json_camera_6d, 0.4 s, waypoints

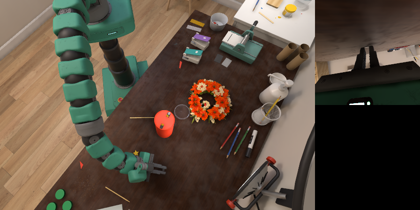R 24 291 763, 82 34 46, 19 -92 33, 11. Camera 832, -4 -35 -93
{"arm": {"position": [0.024, 0.291, 0.763], "rotation": [-0.540, 0.180, 0.822, 0.194, -0.924, 0.330], "gripper": 0.011}}

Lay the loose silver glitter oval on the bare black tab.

{"arm": {"position": [0.022, 0.272, 0.714], "rotation": [-0.477, 0.181, 0.860, 0.234, -0.917, 0.323], "gripper": 0.010}}
